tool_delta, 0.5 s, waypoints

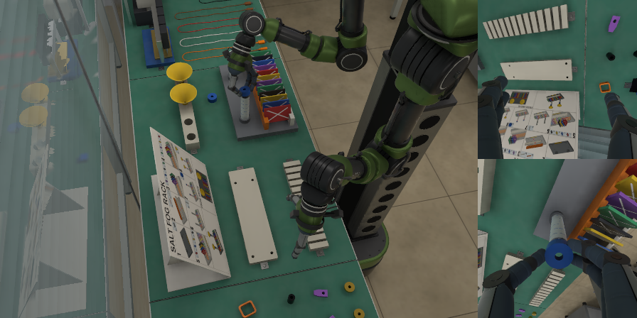R 16 1112 1043, 13 98 -13, 72 0 70, 26, tips 0 -21 144, 12 21 146, -12 23 146. L 144 1036 493, -16 96 23, -1 23 -97, 126, tips 0 75 145, 12 -74 147, -12 -74 147. Base. Camera 1299, 0 83 56, 100 0 0

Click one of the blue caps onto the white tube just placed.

R503501510500504500485t500520492i500483494m500479492 L500500500 B500500500
